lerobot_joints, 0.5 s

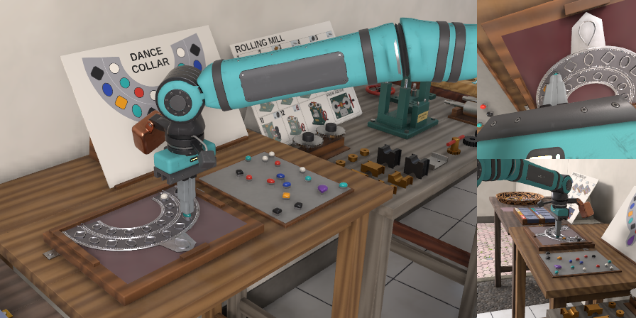R joints -19 19 85 0 75 38, 798 257 869, 0 0 -100, 33 94 0, 0. Camera 255 1126 1450, 40 -81 -43, -89 -45 1
{"j1.pos": -19.3, "j2.pos": 18.8, "j3.pos": 85.5, "j4.pos": -0.2, "j5.pos": 75.4, "j6.pos": 38.5, "grip.pos": 0}

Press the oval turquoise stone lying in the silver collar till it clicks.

{"j1.pos": -19.3, "j2.pos": 19.2, "j3.pos": 86.1, "j4.pos": -0.2, "j5.pos": 74.5, "j6.pos": 38.5, "grip.pos": 0}
